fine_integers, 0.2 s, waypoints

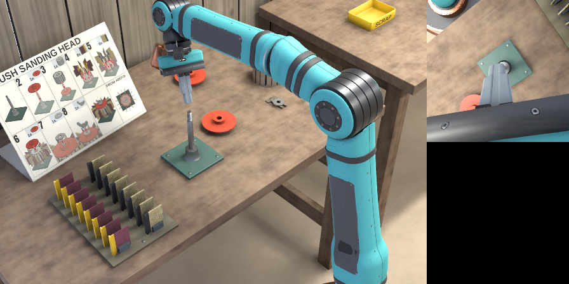R 629 112 1014, -42 13 -90, 30 95 -1, 0. Camera -521 830 2025, 62 -43 -65, -59 -81 -3
62916,11238,101424,-4176,-26625,-881,0

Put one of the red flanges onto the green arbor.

63635,9606,100370,-4178,-26626,-878,4000
